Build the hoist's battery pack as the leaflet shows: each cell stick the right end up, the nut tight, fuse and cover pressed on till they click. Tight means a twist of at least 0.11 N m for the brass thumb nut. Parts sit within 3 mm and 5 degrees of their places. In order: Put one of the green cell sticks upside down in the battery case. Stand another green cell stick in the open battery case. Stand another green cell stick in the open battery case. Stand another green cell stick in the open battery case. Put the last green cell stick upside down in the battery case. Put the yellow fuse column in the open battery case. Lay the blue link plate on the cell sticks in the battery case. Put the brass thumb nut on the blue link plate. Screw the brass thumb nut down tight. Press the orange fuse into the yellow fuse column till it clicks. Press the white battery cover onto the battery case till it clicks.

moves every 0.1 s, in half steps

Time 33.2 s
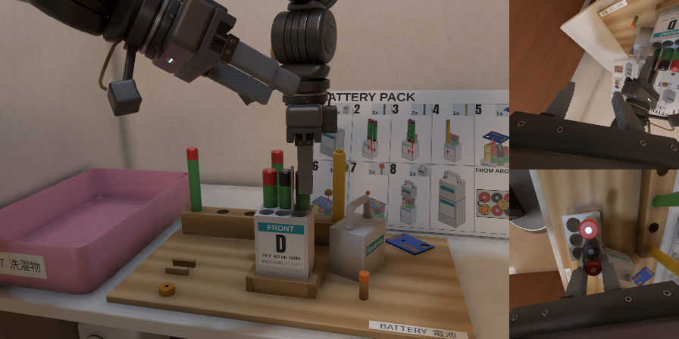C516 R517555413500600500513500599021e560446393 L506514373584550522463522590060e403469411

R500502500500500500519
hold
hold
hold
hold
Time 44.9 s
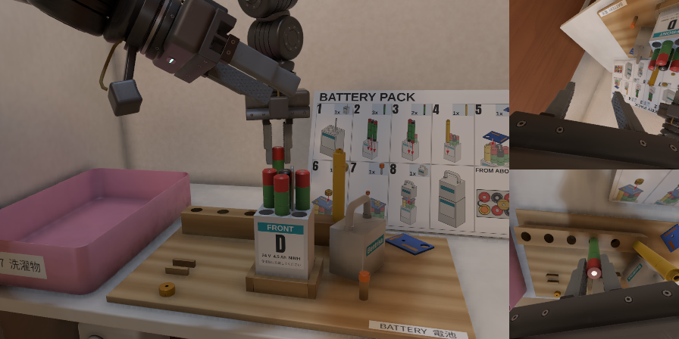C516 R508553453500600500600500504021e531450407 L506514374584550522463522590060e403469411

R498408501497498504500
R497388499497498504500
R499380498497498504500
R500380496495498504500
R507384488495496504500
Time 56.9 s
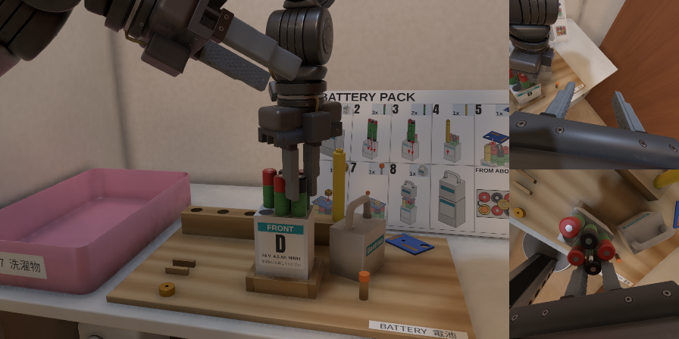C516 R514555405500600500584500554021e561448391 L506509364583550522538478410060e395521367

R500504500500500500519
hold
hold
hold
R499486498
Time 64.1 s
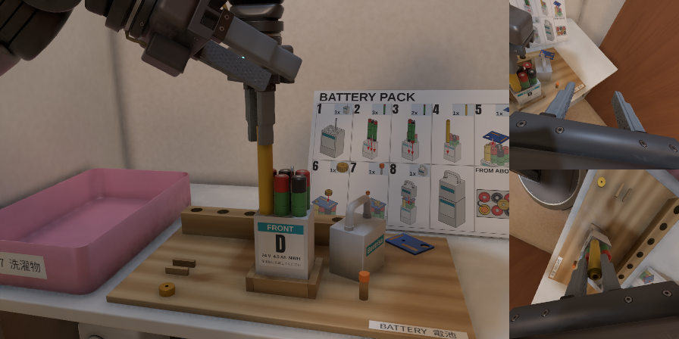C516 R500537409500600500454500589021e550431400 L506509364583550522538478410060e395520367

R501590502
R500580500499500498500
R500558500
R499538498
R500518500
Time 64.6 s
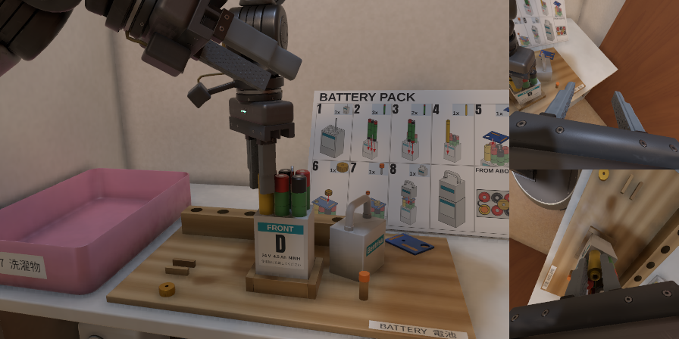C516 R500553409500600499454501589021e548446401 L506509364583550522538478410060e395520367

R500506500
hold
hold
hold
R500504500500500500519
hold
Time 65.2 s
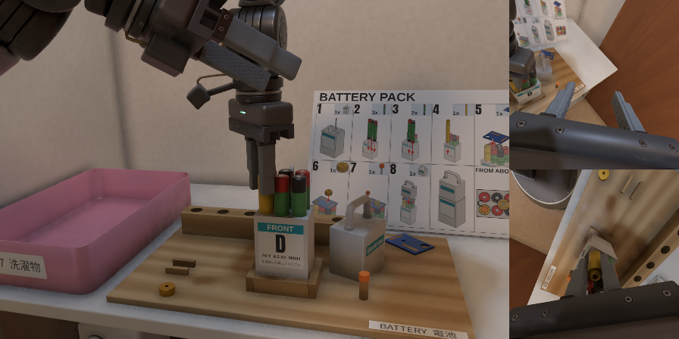C516 R500553409500600499454501589029e547446401 L506509364583550522538478410060e395520367

hold
hold
hold
hold
hold
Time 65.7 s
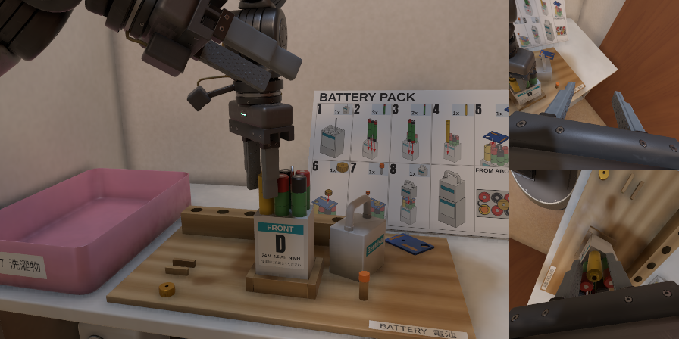C516 R500554409500600499454501589040e547446401 L506509364583550522538478410060e395520367

hold
hold
R500470500500500500530e501474502
R503438501e508448498
R506410504500504500500e519428493
R519404507498512501500e528424485
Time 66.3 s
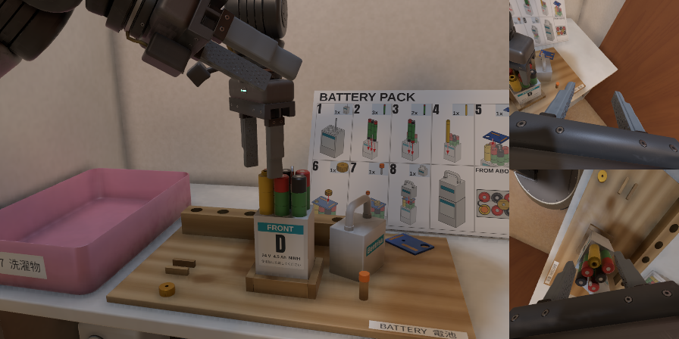C516 R501543410500600500455500589070e549438400 L506509364583550522538478410060e395520367

R550432523498534501500 Le498500501
R585472540500556500500
R606498552500568500500
R611502554500570500500
R610504550499570498500
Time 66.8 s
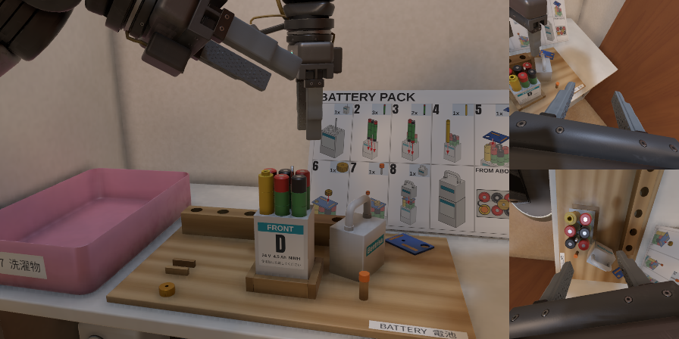C516 R521535419499600499500501600070e563431391 L506509364583550522538478410060e395520367

R605502550501570497500
R603502551502570499500
R606500552502570499500
R609502553500570500500 L500500500
R609504553500570500500
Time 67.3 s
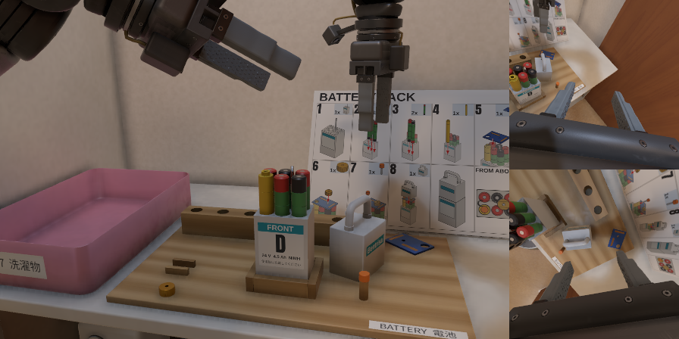C516 R549535432499600499559501581070e570434384 L506509364583550522538478410060e395520367

R600514548501566497500
R587530543501558497500
R553564528501536497500
R520598510502514499500
R501618502
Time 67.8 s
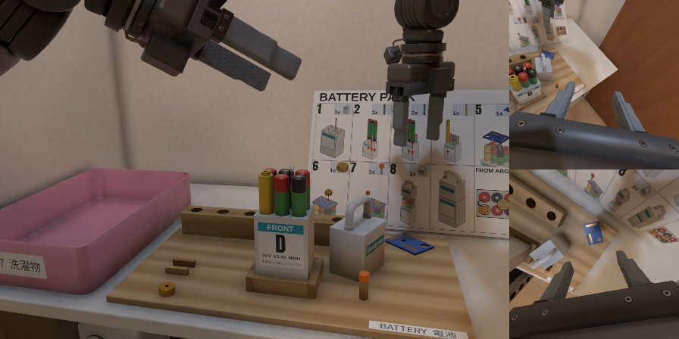C516 R567547441499600500586501551070e566446388 L506509364583550522538478410060e395520367

R497622499
R496618500
R496610500
R494586501
R496562500
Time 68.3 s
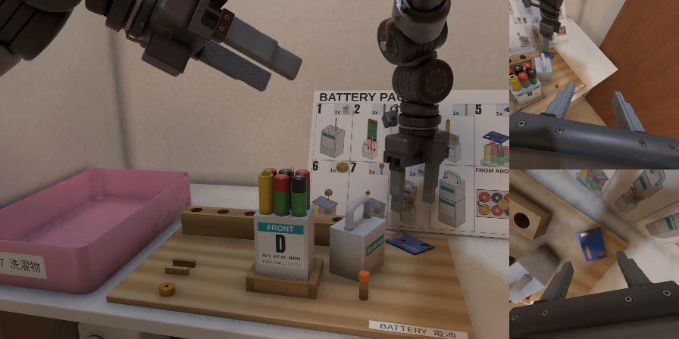C516 R567575440499600500586501551070e554467392 L506509364583550522538478410060e395520367

R498530501
R497512499
hold
hold
hold
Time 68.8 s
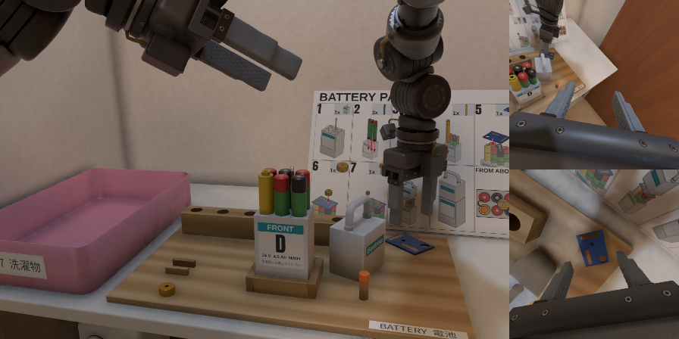C516 R566579440499600500586500552070e551471392 L506509364583550522538478410060e395520367

R498522501
R498544501499500498500
R497556499e432572501
R498546501e435572493 Le499500503
R500536500e451560485
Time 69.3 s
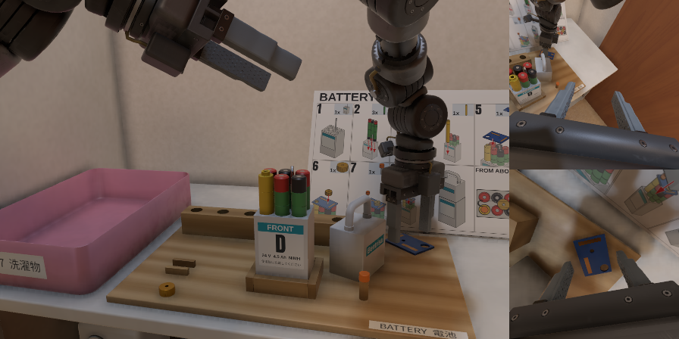C516 R566588440500600500586500551070e539484392 L506509364583550522538478410060e395521367

R498524501e469542486
Re487522491
hold
hold
hold
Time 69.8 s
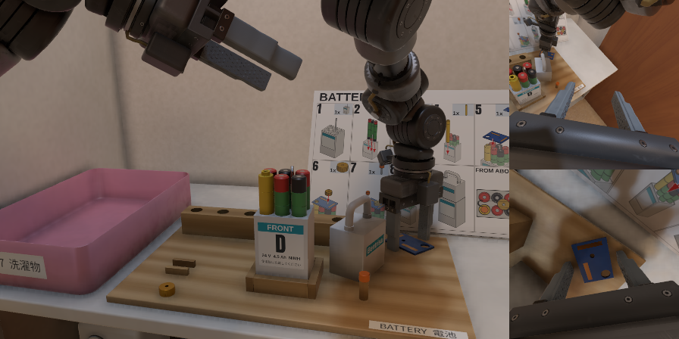C516 R566592441500600500586500552070e535489390 L506509364583550522538478410060e395520367

hold
R500500500500500500460
R500500500500500500460
R499500498500500500460
R500500500500500500460
R500500500500500500490
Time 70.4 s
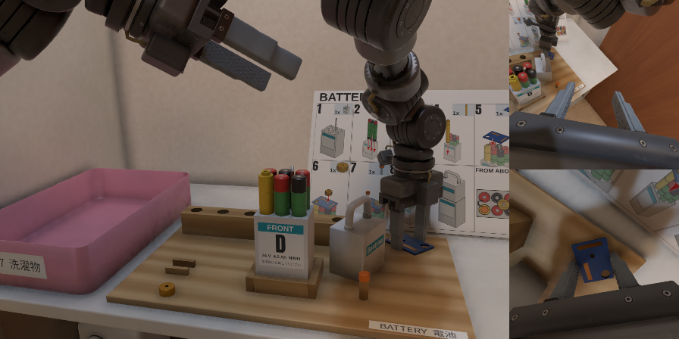C516 R566592441500600500586500552050e535489390 L506509364583550522538478410060e395520367

R500500500500500500490
R502486499500502500490e520472510
R501460497500504500500e556430520
R491434495500514500500e592398512
R477416489498528501500
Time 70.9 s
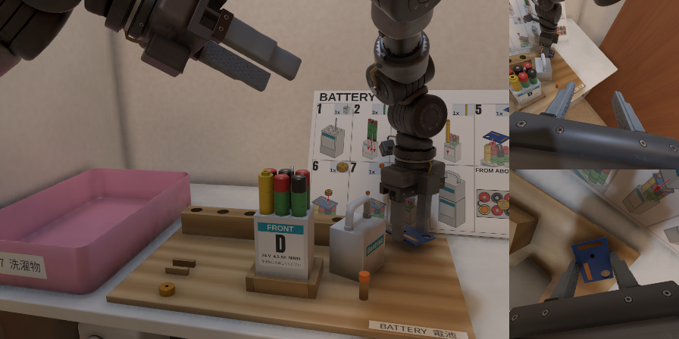C516 R566585440501600500588499548050e545478392 L506509364583550522538478410060e395520367

R468406484498542501500
R463398482498554501500
R460394481500562500500
R459392479500566500500
R459394477499566503500
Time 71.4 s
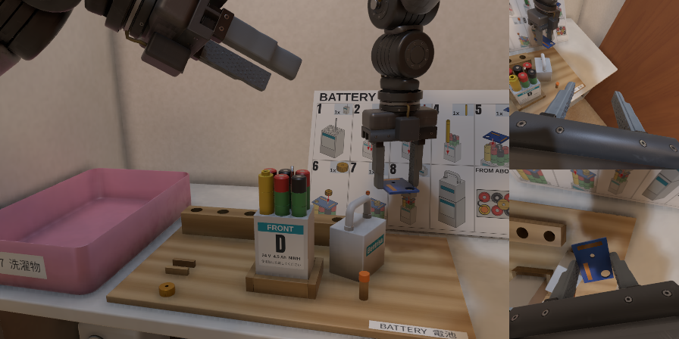C516 R557560436501600500600499504050e566458385 L506509364583550522538478410060e395520367

R459392477499568503500e537442480
R459396477498566501500 Le499502498
R456400477498568501500e518444492
R449412475498568501500e508440498 Le497496504
R442440470498570501500e500442509
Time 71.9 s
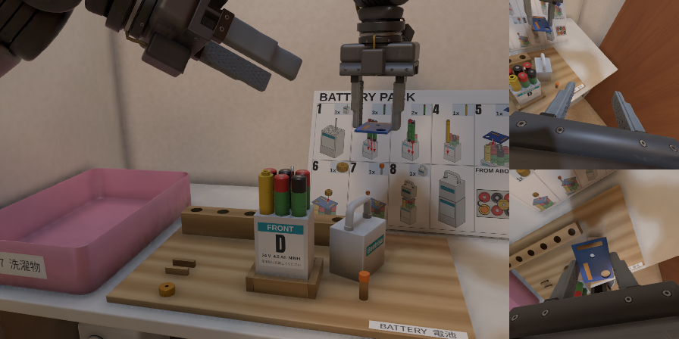C516 R546534431500600501585501448050e573443381 L506509364583550522538478410060e395521367

R433466465498572501500e492456515
R427488461498572501500e485472516
R425498462498572501500e483488521
R422502461498572501500e474490525
R422500461498572501500e471492527
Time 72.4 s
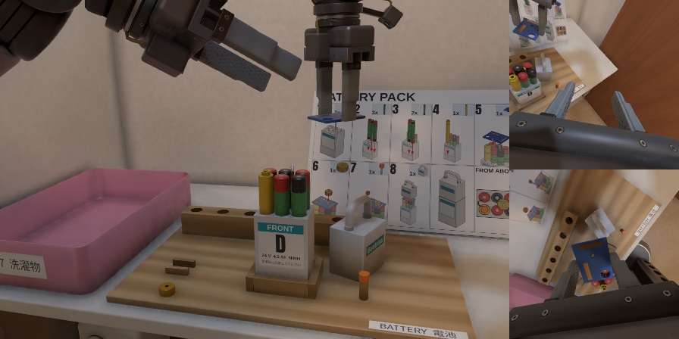C516 R528530422500600500538500408050e569437385 L506509364583550522538478410060e395520367

R422498461498572501500e469498528
R425500462498570501500e467504529
R431500466500564500500e462492531
R443504472500554500500e463494529
R462516480500536500500e472506520
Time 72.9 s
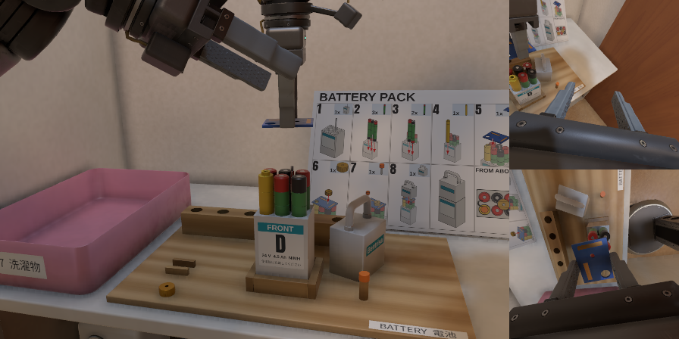C516 R510530413500600500482500402050e560435393 L506509364583550522538478410060e395520367

R479528488499520503500e486518509
R492520497501510502500
hold
R500500500500500500500
R499500498
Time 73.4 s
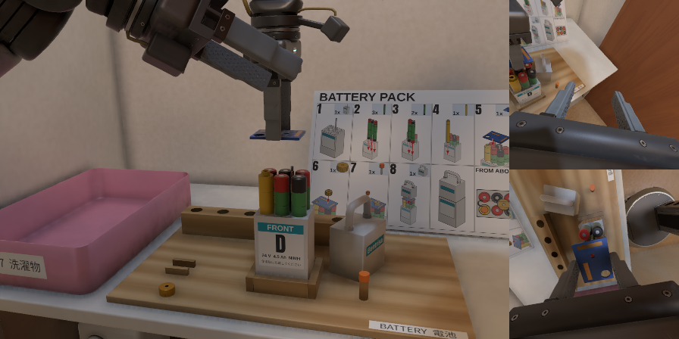C516 R507533412500600500472500404050e558437395 L506509364583550522538478410060e395520367

hold
hold
R506516499
R510532498
R512540497
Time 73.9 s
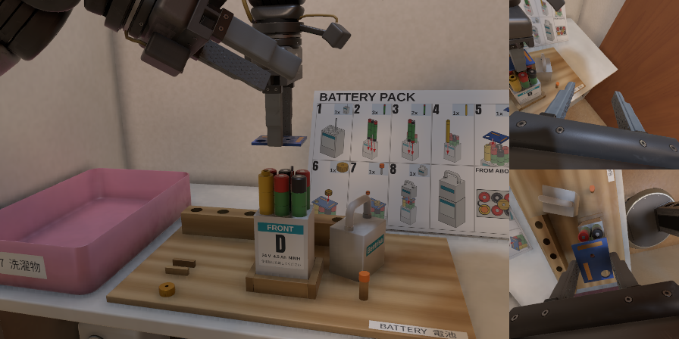C516 R508537411500600500473500404050e559440394 L506509364583550522538478410060e395520367

R508536498501498502500
R504530498
R501524497
R500512500
hold
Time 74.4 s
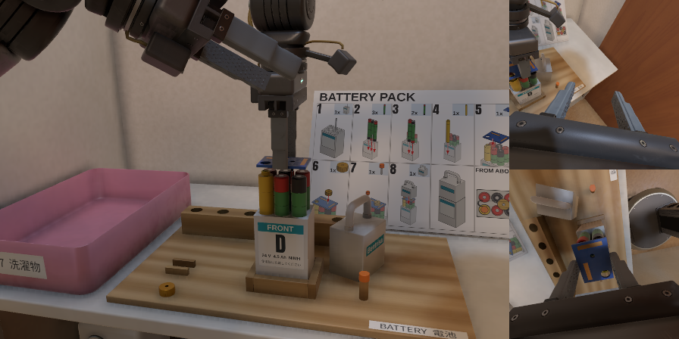C516 R509544411499600500474500404050e560445393 L506509364583550522538478410060e395520367

hold
hold
R499506498
R499514498
R499518498
R498516501500502500500
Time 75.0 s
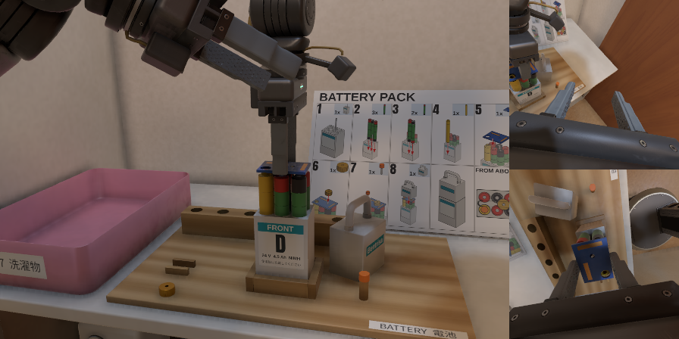C516 R509546411499600500474500404050e559447393 L506509364583550522538478410060e395520367

R498510501
hold
hold
R500500500500500500510
hold
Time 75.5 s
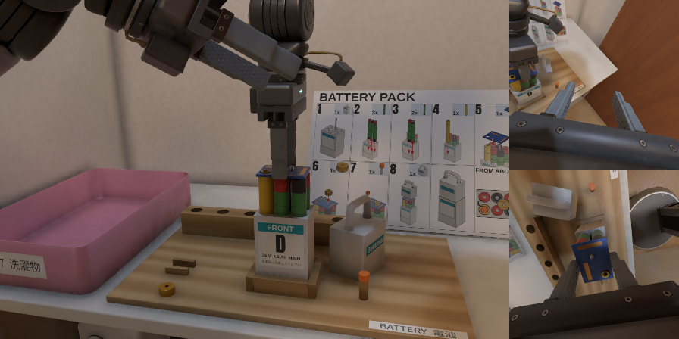C516 R509547411499600500473500404053e559447394 L506509364583550522538478410060e395520367

hold
hold
R499486498500498500500
R496458497500494500500
R486446498500480500500
